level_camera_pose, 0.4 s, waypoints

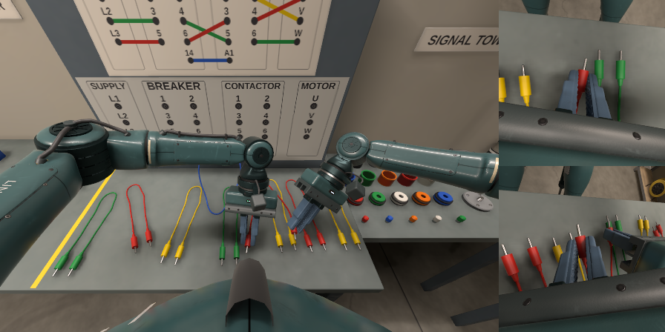R 106 415 236, -57 66 -49, -76 -65 1, 12. L -2 455 224, -8 87 -49, -99 0 15, 12. Base. Head 0 44. Camera 492, 0 69 72, 100 0 0
R527604309443566451424435501012 L499614306492587451401500515012 B500500500 E500500

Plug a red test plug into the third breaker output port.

R529585305456581461411466531000 L489587303514587453404500472000
